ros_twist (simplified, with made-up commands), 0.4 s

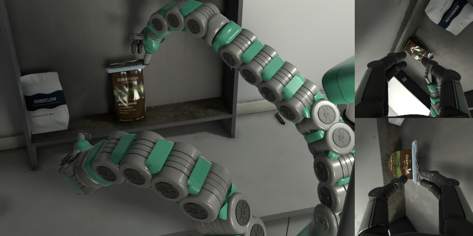R 876 -181 413, 62 -2 -79, 70 -44 56, 26, tips 0 -22 145, 12 21 147, -12 21 147. L 734 156 287, 63 -69 -37, 62 15 77, 30, tips 0 24 145, 12 -23 147, -12 -22 146. Camera -366 918 1312, 57 -59 -58, -73 -69 -1

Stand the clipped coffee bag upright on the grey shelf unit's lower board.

right_twist: {linear: {x: -0.160, y: -0.011, z: 0.029}, angular: {x: 0.05, y: 0.11, z: 0.04}}
right_gripper: {position: 0.026}
right_thumb: {thumb_x: 0.000, thumb_y: 0.000, thumb_z: 0.000}
right_index: {index_x: 0.000, index_y: 0.000, index_z: 0.000}
right_middle: {middle_x: 0.000, middle_y: 0.000, middle_z: 0.000}
left_twist: {linear: {x: 0.000, y: -0.001, z: 0.000}, angular: {x: 0.00, y: 0.00, z: 0.00}}
left_gripper: {position: 0.030}
left_thumb: {thumb_x: 0.000, thumb_y: 0.000, thumb_z: 0.000}
left_index: {index_x: 0.000, index_y: 0.000, index_z: 0.000}
left_middle: {middle_x: 0.000, middle_y: 0.000, middle_z: 0.000}
